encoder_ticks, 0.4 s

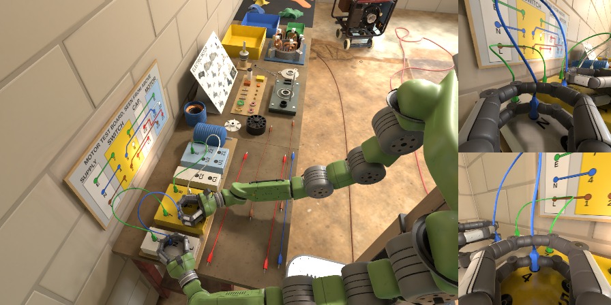R joints -11 10 28 40 126 -32 -23, 723 30 99, 82 57 2, 57 -82 1, 0, tips 18 -7 130, 18 3 129, -18 11 130, -18 -12 130. L joints 13 19 24 31 120 -70 -1, 721 127 100, 71 -70 2, -70 -71 -1, 0, tips 19 6 130, 18 -4 130, -18 -12 131, -18 11 130. Torso joints 744. Base. Camera 400 466 1042, 17 -63 -76, -97 -24 -1
1925,2160,2364,2499,3485,1683,1789,0,18,-7,130,18,3,129,-18,11,130,-18,-12,130,2195,2265,2316,2403,3414,1256,2039,0,19,6,130,18,-4,130,-18,-12,131,-18,11,130,744,0,0,2048

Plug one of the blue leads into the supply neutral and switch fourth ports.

1927,2140,2388,2497,3452,1691,1821,0,19,2,122,18,-12,116,-18,-7,117,-18,7,117,2195,2246,2333,2411,3394,1259,2064,0,19,-4,121,18,12,117,-18,8,117,-18,-8,116,742,0,0,2048
